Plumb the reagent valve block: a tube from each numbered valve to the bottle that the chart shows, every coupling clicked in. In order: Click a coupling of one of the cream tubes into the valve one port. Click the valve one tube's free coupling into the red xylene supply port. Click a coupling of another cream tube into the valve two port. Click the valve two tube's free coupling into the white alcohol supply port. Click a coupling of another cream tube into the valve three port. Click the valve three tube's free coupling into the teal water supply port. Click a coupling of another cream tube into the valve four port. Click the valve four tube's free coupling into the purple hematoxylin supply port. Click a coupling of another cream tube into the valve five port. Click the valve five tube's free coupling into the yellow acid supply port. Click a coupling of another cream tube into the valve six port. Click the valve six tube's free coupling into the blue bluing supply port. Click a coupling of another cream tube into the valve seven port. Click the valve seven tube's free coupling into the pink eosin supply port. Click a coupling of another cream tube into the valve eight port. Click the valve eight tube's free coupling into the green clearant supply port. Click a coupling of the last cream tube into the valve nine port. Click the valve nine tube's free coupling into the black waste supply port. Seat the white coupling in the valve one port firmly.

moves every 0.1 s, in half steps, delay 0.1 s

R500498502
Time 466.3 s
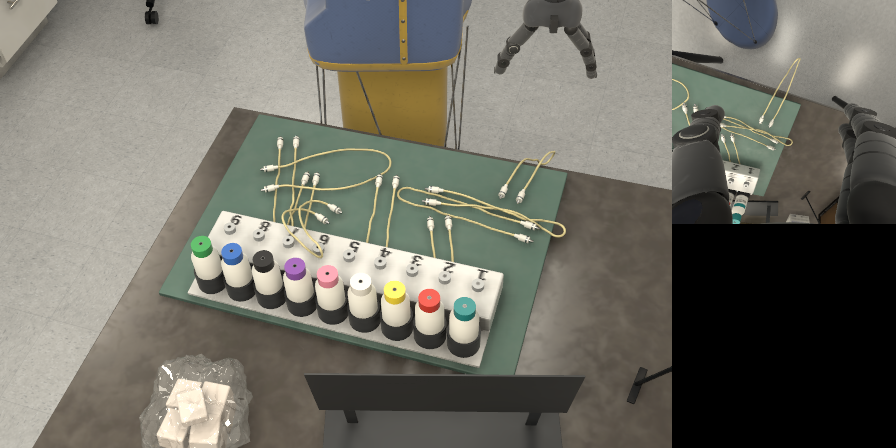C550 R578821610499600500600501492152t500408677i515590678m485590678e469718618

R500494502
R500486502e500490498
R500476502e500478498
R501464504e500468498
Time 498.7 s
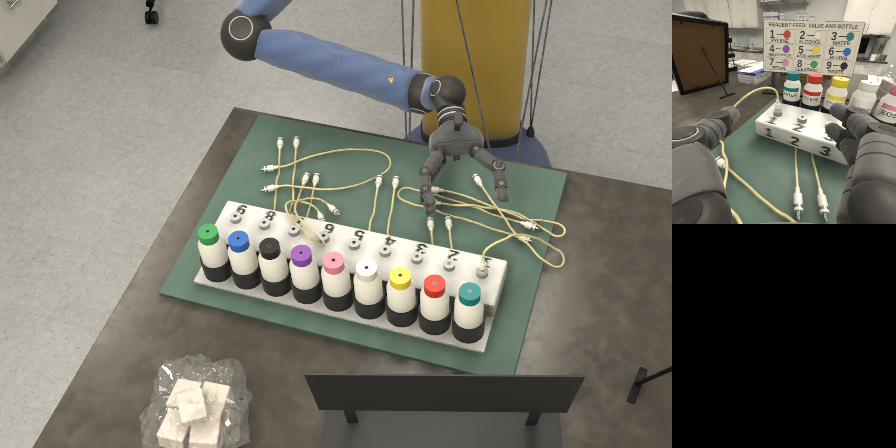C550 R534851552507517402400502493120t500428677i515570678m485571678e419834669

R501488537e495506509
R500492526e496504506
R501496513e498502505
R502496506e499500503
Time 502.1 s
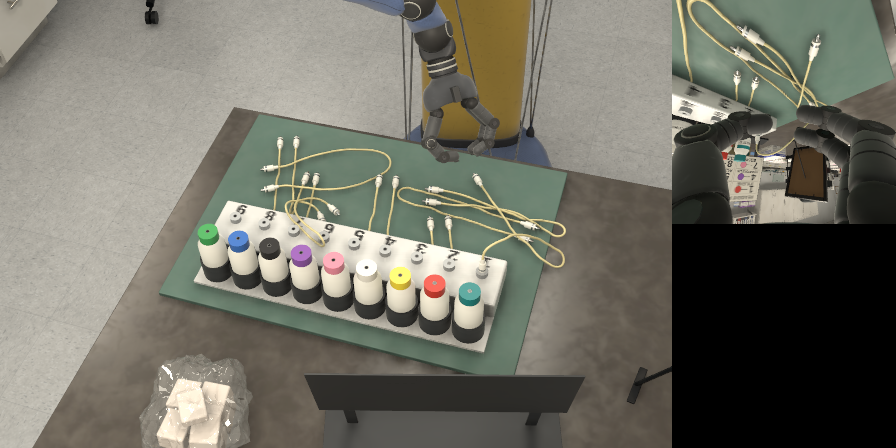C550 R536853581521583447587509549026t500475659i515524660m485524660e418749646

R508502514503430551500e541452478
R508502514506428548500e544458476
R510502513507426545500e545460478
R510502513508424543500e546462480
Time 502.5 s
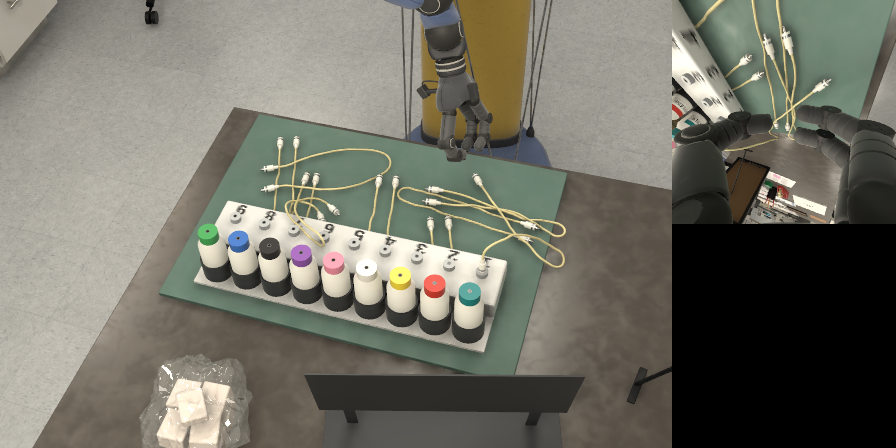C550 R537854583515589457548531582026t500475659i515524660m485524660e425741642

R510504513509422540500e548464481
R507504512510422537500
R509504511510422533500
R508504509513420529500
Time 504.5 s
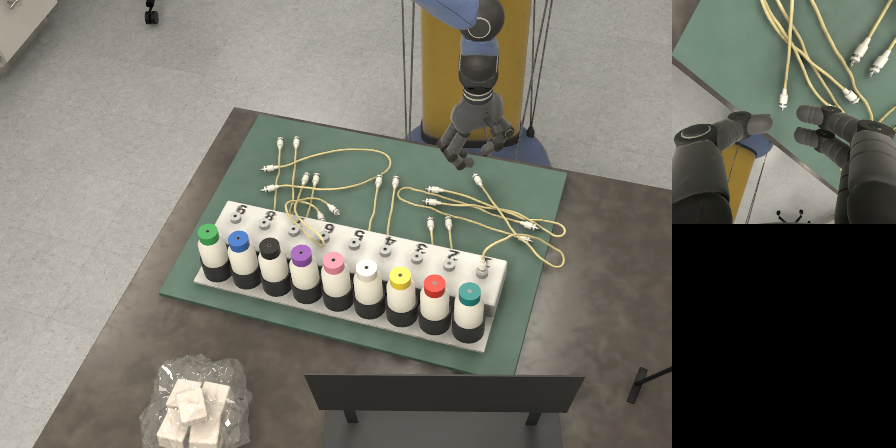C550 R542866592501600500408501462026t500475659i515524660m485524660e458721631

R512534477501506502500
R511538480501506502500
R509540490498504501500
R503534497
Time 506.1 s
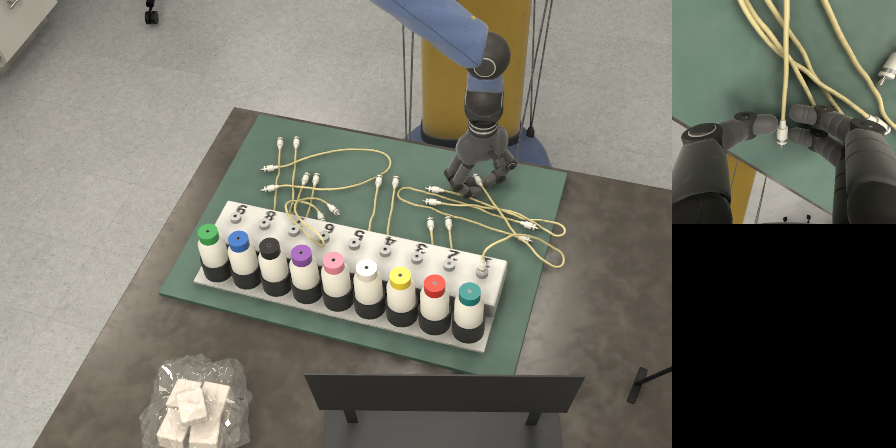C550 R545884586500600500406500467011t500482659i515515660m485515660e464735626

R501502502t500501500i500495500m500501500
Rt500499500i500495500
R501500502i500495500
Ri500495500
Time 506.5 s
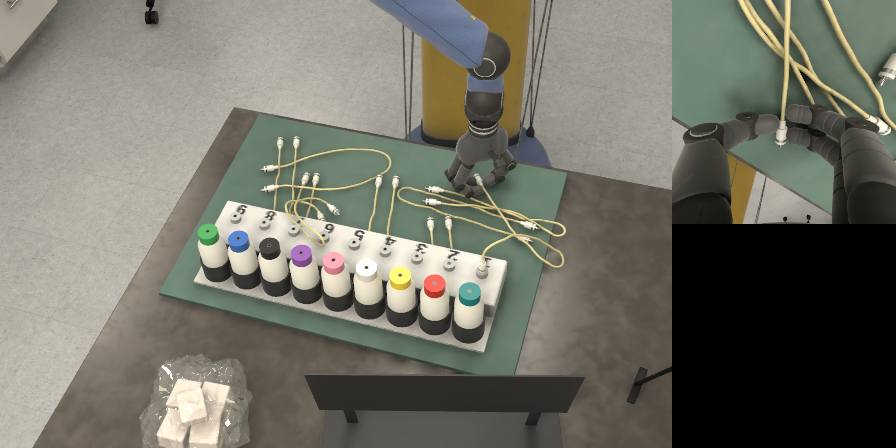C550 R545884586500600500406500466007t500483658i515510660m485514659e464736626

Ri500495500
Ri500495500
Rt500501500i500499500
R503498503t500505498i500498498m500497499
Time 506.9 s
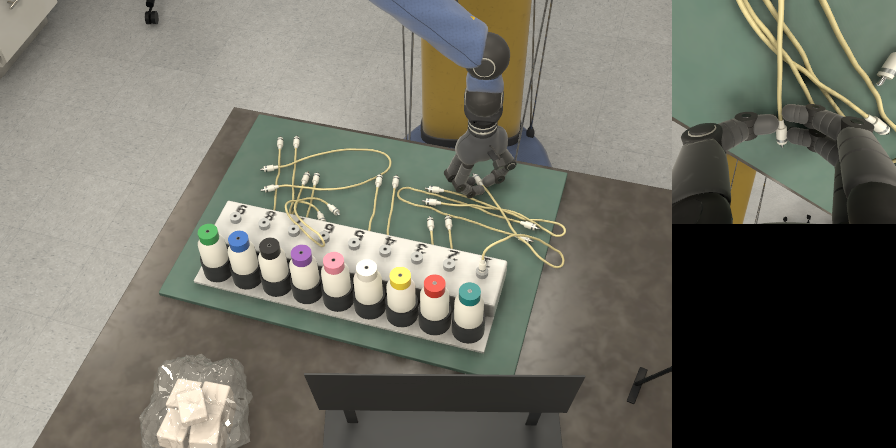C550 R544884586500600500406500467006t500482658i515506660m485515660e464735626

R503494503t500508496i500496497m500494498
R501486502t500510495i500493496m500493497e501492502
R501476502t500507496i500495497e502482504
R502468504t500504499i500497499m500496499
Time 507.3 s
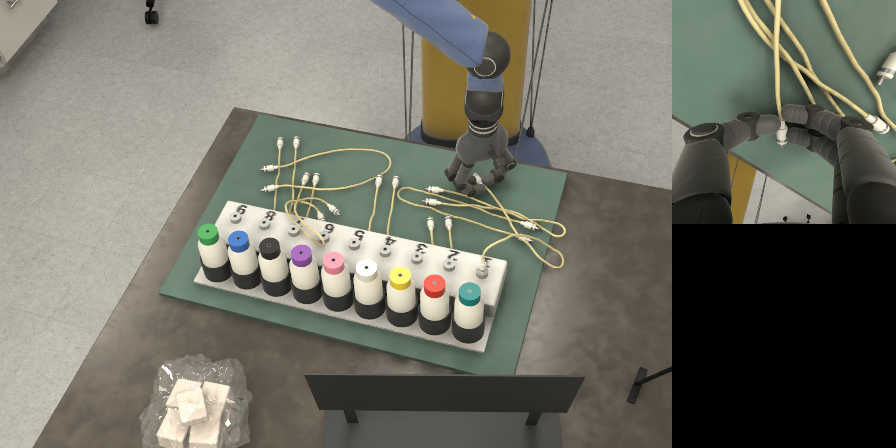C550 R544883586500600500406500467002t500485658i515506659m485513659e464734626

R503460503t500503499m500497499
R503458501
R502472499t500504498
hold
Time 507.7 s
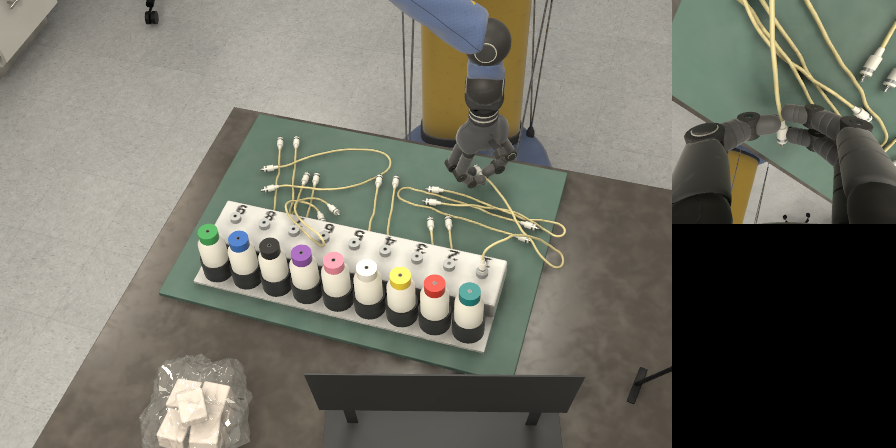C550 R544875586500600500406500466002t500485658i515506660m485514660e464728628

R503498501
hold
R502494504t500505498i500496498m500496498
R502478504t500506497i500495498m500495498
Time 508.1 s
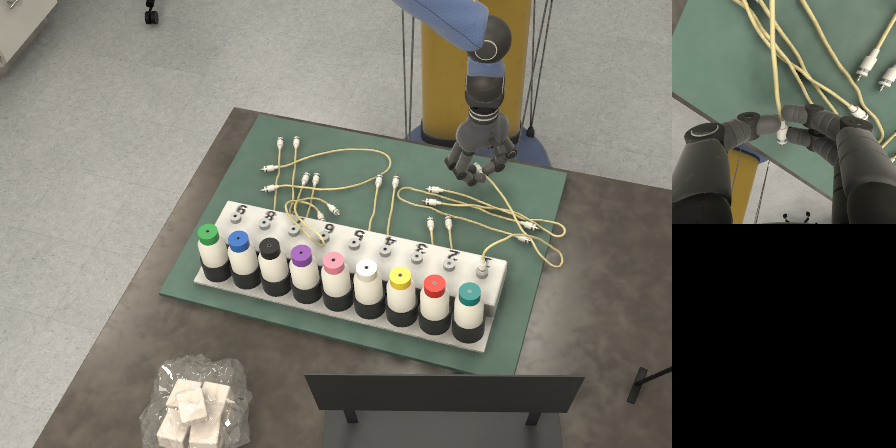C550 R544874586500600500406500466002t500485658i515506660m485514660e463728628

R503458501i500495497
R502438499498500501500t500506497m500494498
R501426497496500502500i500495497
R499412487488502503500
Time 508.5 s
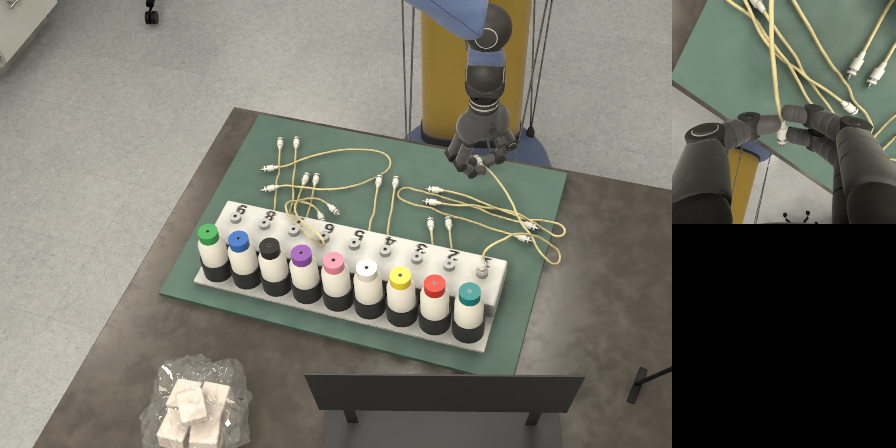C550 R544866586500600499406499467002t500485658i515506660m485513660e462723630

R497406477480508504500
R494414470472514501500e488444527
R491428460464520498500t500508496i500494497m500493497
R486442452462522493500t500509495i500492496m500492496
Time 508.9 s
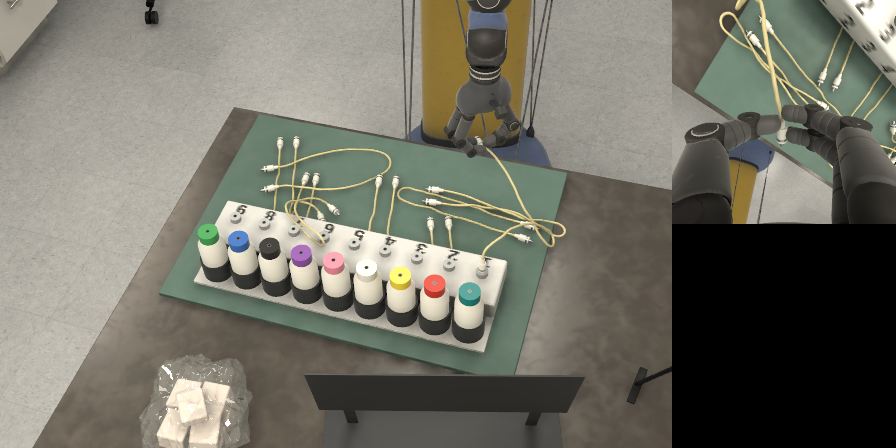C550 R543847581498599485404494473002t500485658i515506660m485513660e459710636

R483452446462520488500t500508496i500493497m500493497
R480458439461520484500t500509495i500493496m500492496
R479464433462520482500t500511494i500492495m500491495
R476470425463520479500t500512493i500490494m500490495e443526514
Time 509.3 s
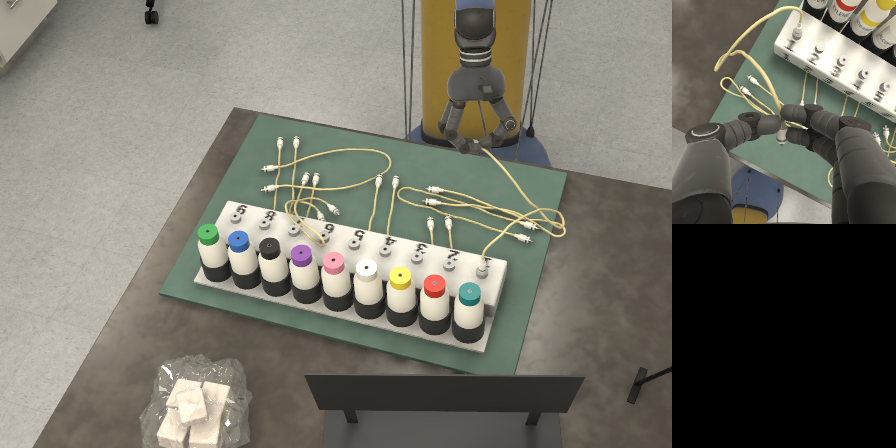C550 R539836568501591458401497490001t500486658i515505660m485513660e451706641

R475476422464520477500t500513492m500489494e442534512
R471480419463520475500t500513492i500489493m500488494e442548508
R470486415463520475500e447558503
R468494411461520480500
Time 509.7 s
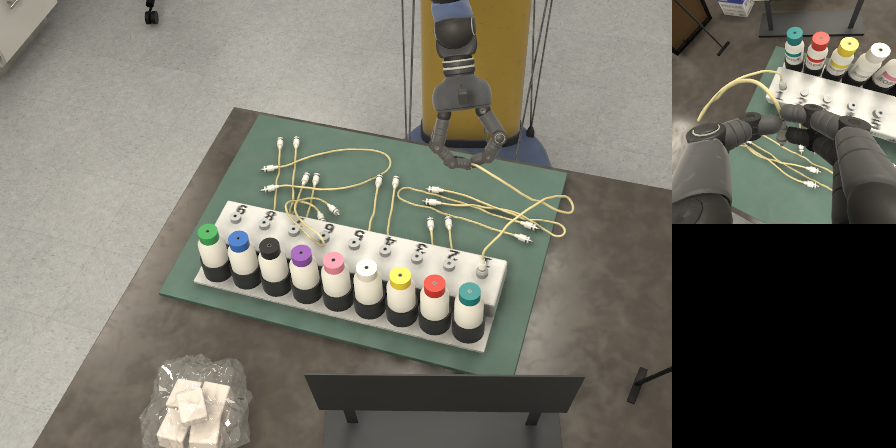C550 R533830547508573432401515506000t500486658i515504660m485513660e437714643

R468498407459518485500
R471502408458514494500
R471506412459514505500e503568477
R474510420459516511500e515580469
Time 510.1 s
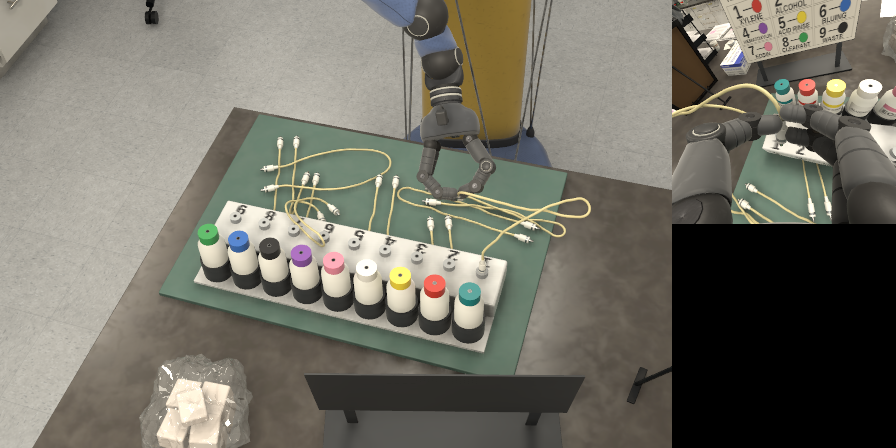C550 R526829526503551414404526512000t500486658i515504660m485513660e436727639

R475514428461518515500e538570462
R478516433463520520500e562554458
R482516438467520523500
R485520441471522524500
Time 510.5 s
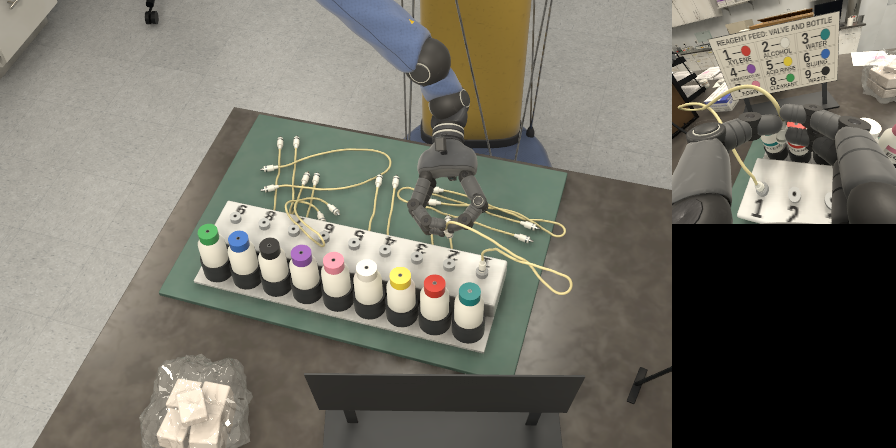C550 R520831511488529405403519518000t500486658i515504660m485512660e443737633

R483520442473522523500
R482522443479518518500t500513492
R482522443486512513500
R484518453492506508500
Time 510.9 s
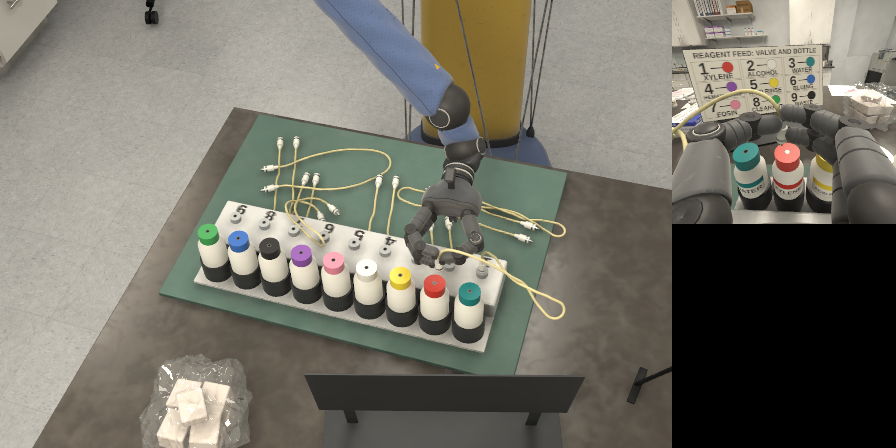C550 R515835497472508404405509529000t500486658i515504660m485513660e459748626

R488510464
R494504481
hold
Rt500512494i500490494m500489495
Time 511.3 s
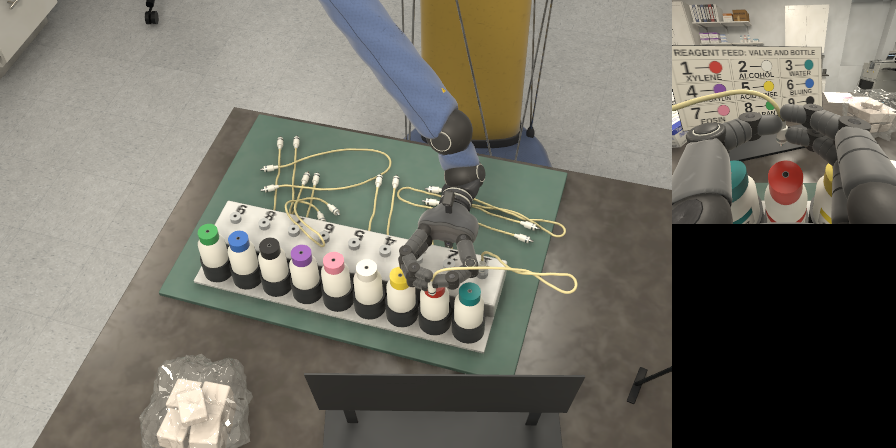C550 R512837488469503405405507531000t500486658i515505660m485513660e466751623

Rt500508496i500493496m500492497
Rt500506497i500495496m500494497
Ri500494496m500494497
hold
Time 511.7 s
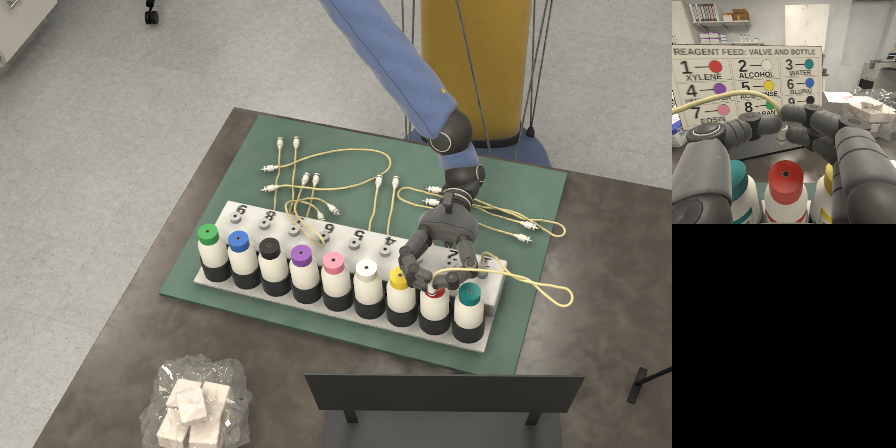C550 R512838488469504405405506531000t500486658i515505661m485513660e466751623

hold
hold
hold
hold
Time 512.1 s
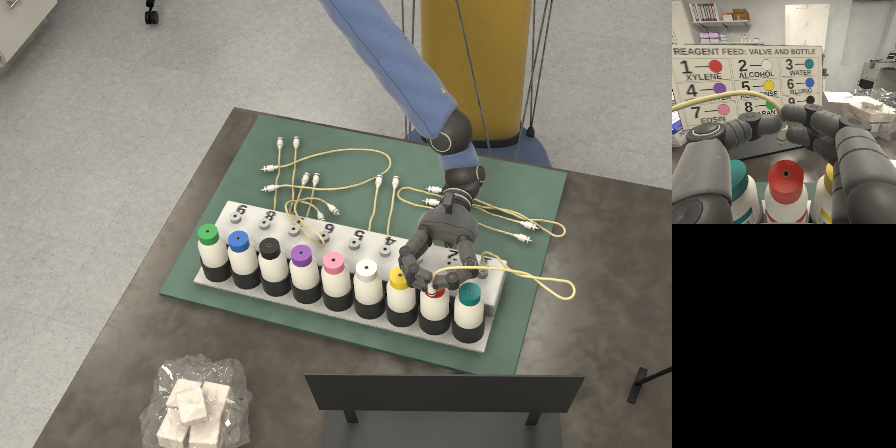C550 R512838488469504405405506531000t500486658i515505661m485513661e466751623

hold
hold
hold
hold
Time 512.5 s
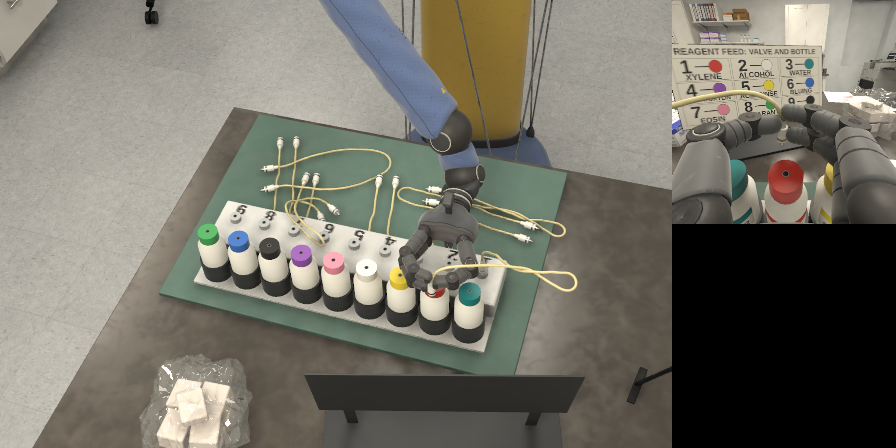C550 R512838488469504405405506531000t500486658i515505661m485513661e466751623

hold
hold
hold
R502494504
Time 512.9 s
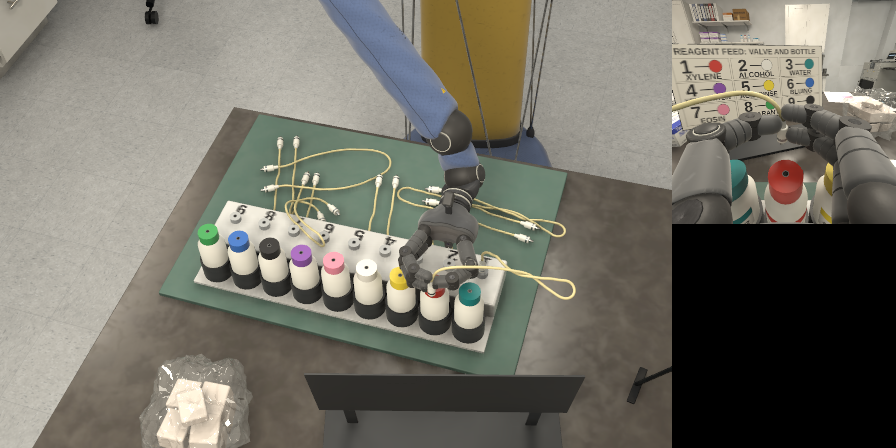C550 R512838488469504405405506531000t500486658i515505661m485513661e466751623

R504478509
R508460518
R513446534500502500500
R518446551t500507497m500493497
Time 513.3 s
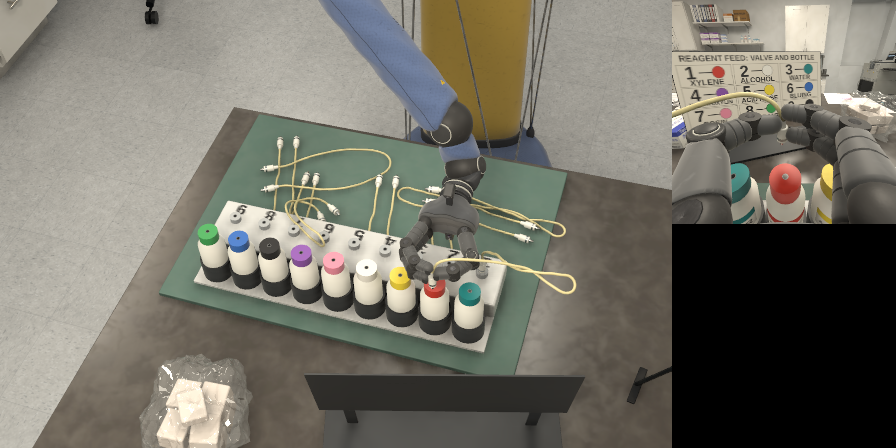C550 R513832491469504405405506531001t500486658i515505661m485513661e464748624

R523468568501500502500
R525496572501500502500t500508496i500492495m500491496
R511524530t500510495i500491494m500490495
R498542479t500511494i500490494m500489495
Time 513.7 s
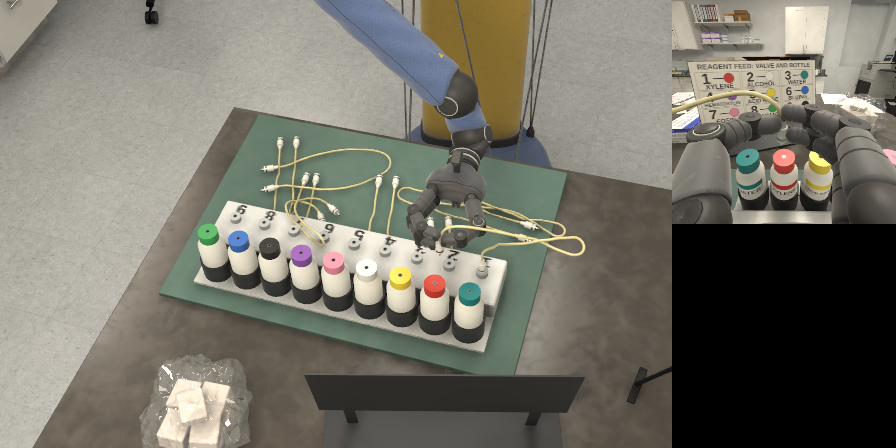C550 R517829504469505405405506531000t500486658i515505661m485513661e456749626

R492536457t500510494m500490495e537514486
R493518464t500508496i500492495m500492496
R492504482t500510495i500491494m500491495
Rt500511494i500490494m500490495
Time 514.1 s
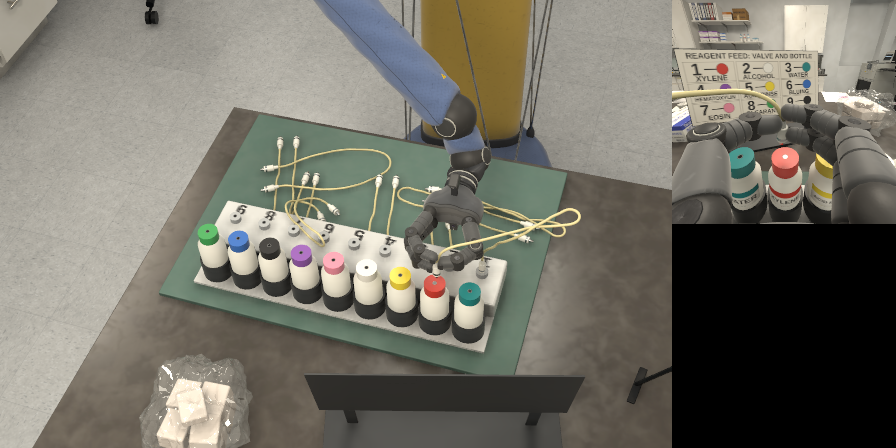C550 R515835496468504405405505532000t500486658i515505661m485513661e461751625

Rt500510494i500491494
Rt500507497i500494496m500493497
Rt500506497
hold
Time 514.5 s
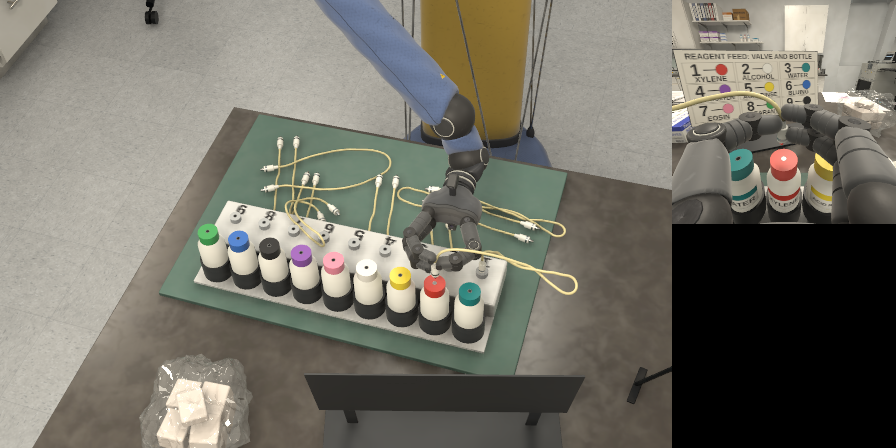C550 R515835496469504405405506532000t500486658i515505661m485513661e461750625

R504498500
hold
R503498503
hold
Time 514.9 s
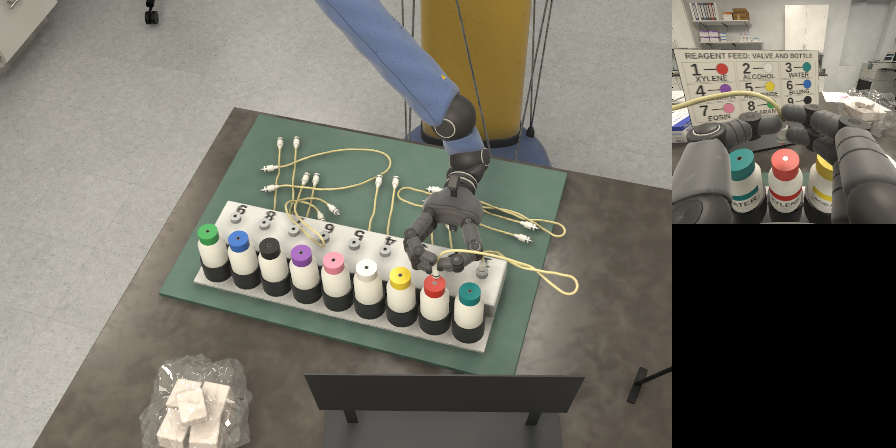C550 R515835496469504405405506532000t500486658i515505661m485513661e461750625

hold
hold
hold
hold
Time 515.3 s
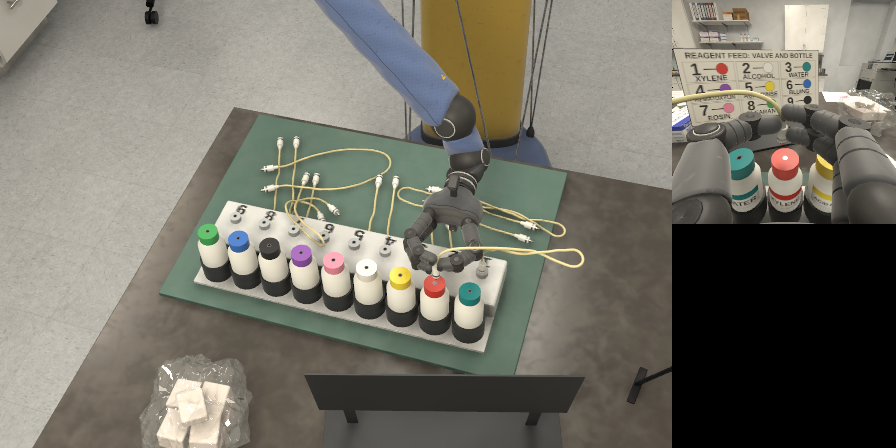C550 R515835496469504405405506532000t500486658i515505661m485513661e461750625

R502504506507500501500
R501510508513500501500
R500512509518500501500
R501512508516500502500
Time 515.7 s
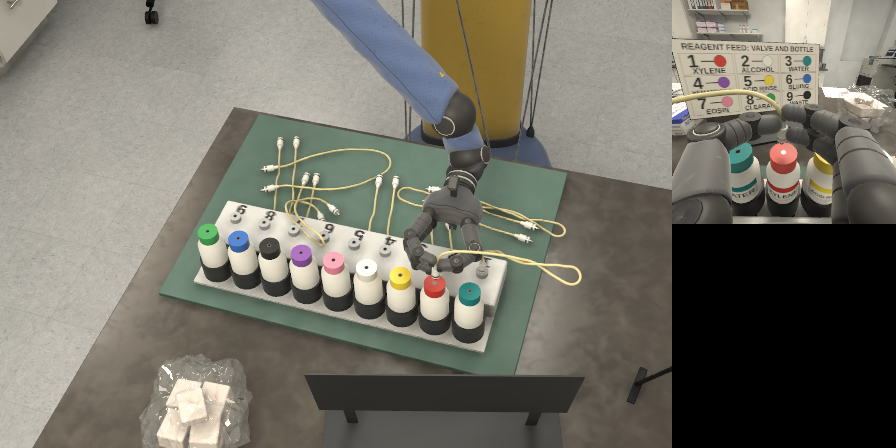C550 R515837497469510406405503532000t500486658i515505661m485513661e459752625

R500508504509500500500
R503506501
R501506497
R500508496
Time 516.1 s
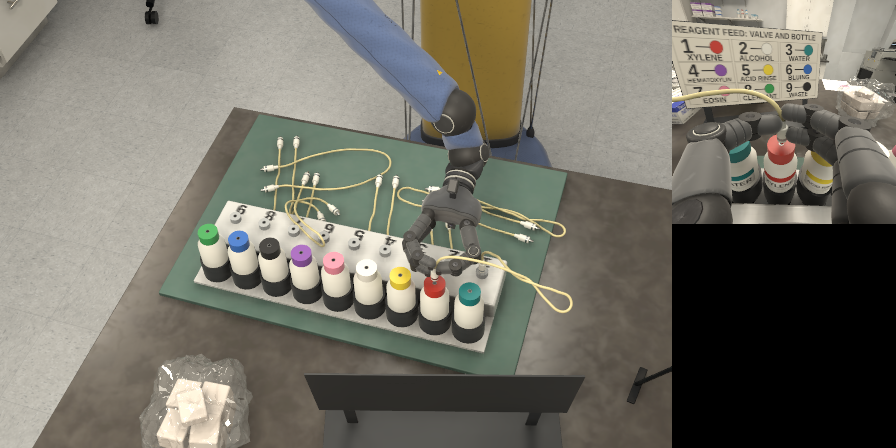C550 R515840497469516406405501532000t500486658i515505661m485513661e457754626

R501508497
R501512502502500499500t500507496i500493495
R501518502506500498500t500509496i500492495m500492496
R500524500507500497500t500510495i500491494m500490495
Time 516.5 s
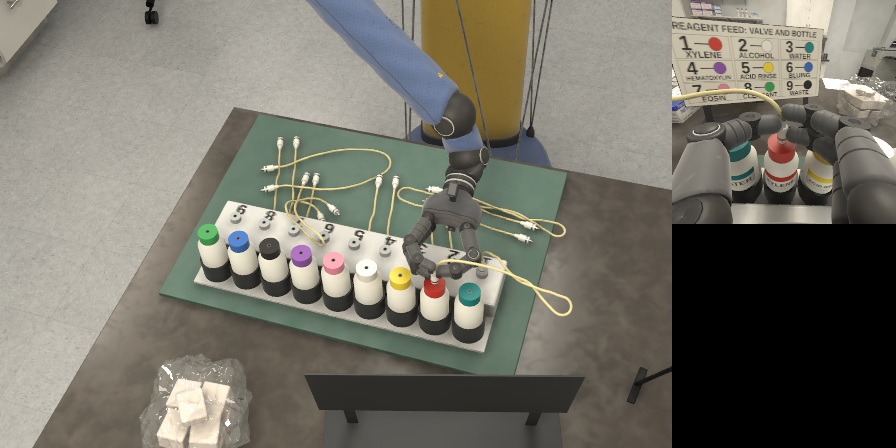C550 R514841496469517407405501532000t500486658i515505661m485513661e458754625

R500526500506500499500t500511494i500490493m500489494
R500524500t500512493i500489493m500488494
R501520502t500513492i500488492m500487493
R501518502
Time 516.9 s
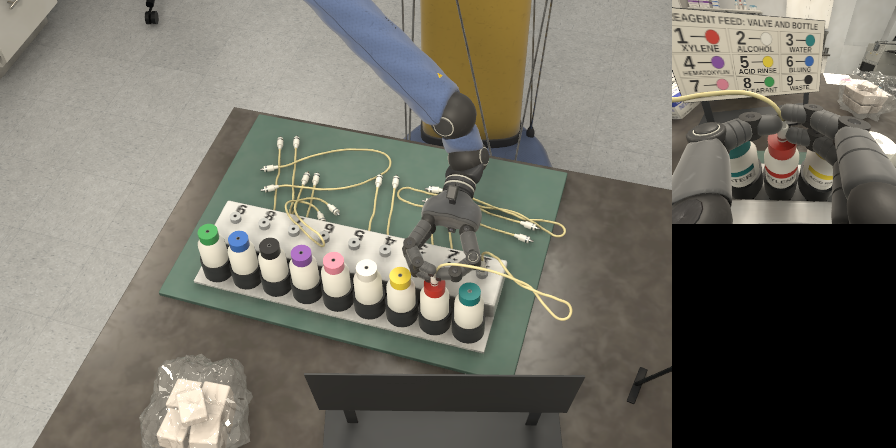C550 R514843496469520407405501532000t500487658i515505661m485513660e457756625

R501510502498500501500m500487494
R502502504
R502500504
R502500504499500503500
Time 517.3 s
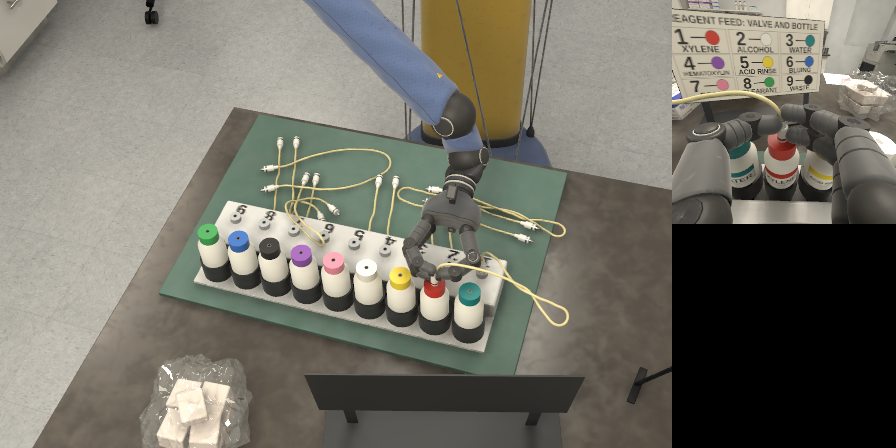C550 R514843496469520407405501532000t500487658i515504661m485513660e457756625

hold
hold
R502500504498500501500
hold
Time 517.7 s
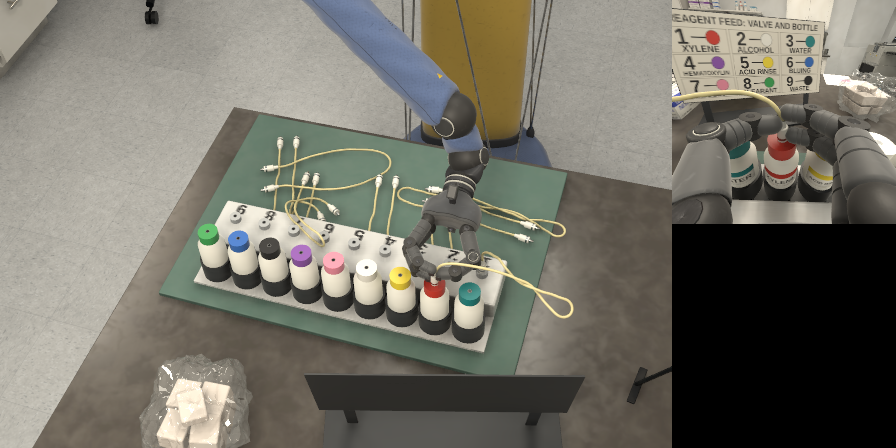C550 R514843496469519407405501532000t500487658i515504661m485513660e457755625

Rt500512493i500490493m500489494
R501500502t500505496i500499496m500495497
R501498502t500495500i500511499m500504499
Rt500490502i500516499m500508500
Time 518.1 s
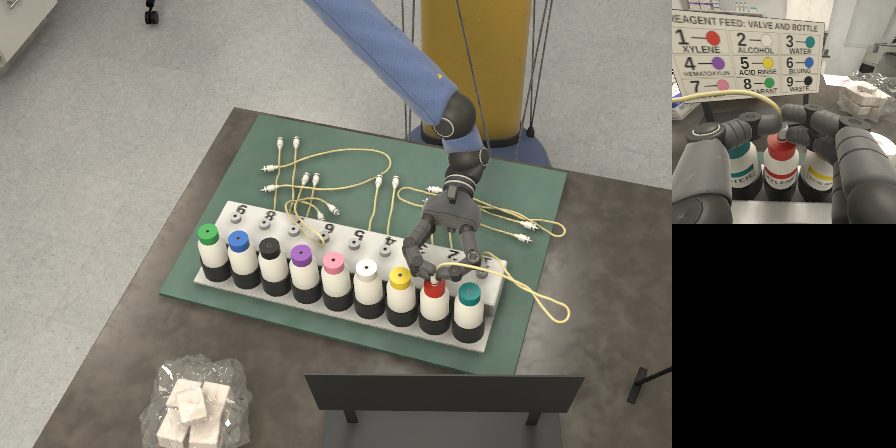C550 R514843496469519407405501532001t500486657i515506660m485513660e457755625

Rt500490503i500515500m500509501
Rt500492501
Rt500498499i500503500m500502500
hold
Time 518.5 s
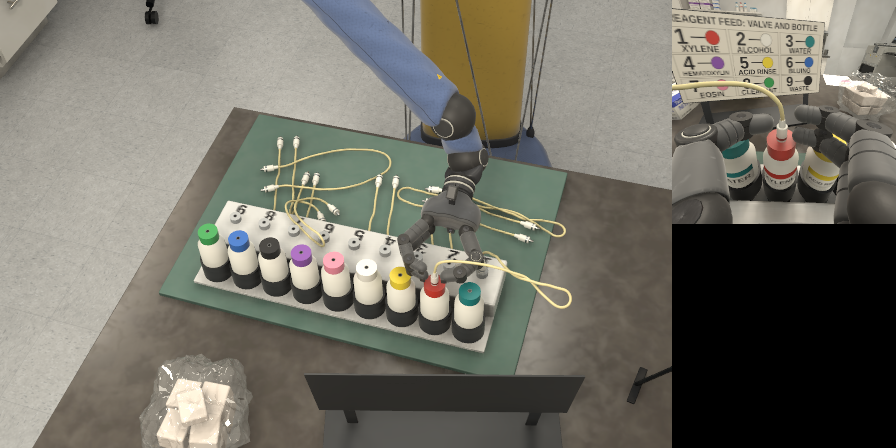C550 R514843496469519407405501532024t500476659i515522660m485522660e457755625

hold
R502494504t500501500
hold
hold
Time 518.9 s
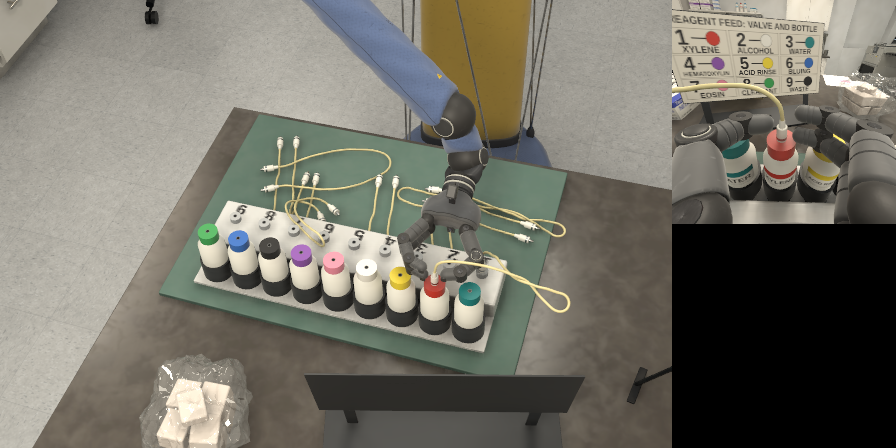C550 R514843496469519407405501532022t500477658i515522660m485522660e457755625

hold
hold
hold
R510494522
